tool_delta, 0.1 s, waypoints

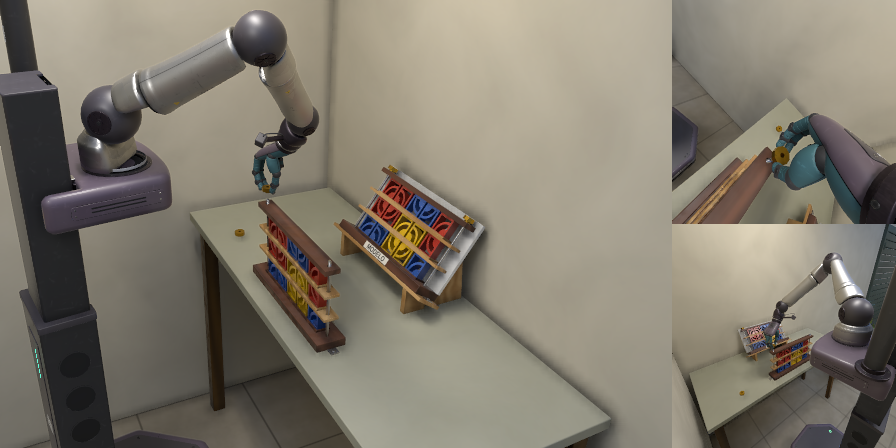R -147 706 1588, 0 100 0, -68 0 73, 21, tips 15 30 124, 24 65 125, 7 66 125, -10 43 56, -22 42 51. Base. Camera 960, 2 45 89, 100 -4 0

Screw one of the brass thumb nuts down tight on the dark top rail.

R500499519500500500486t502520493i499490497m499490496r500499500l501500500 B500500500
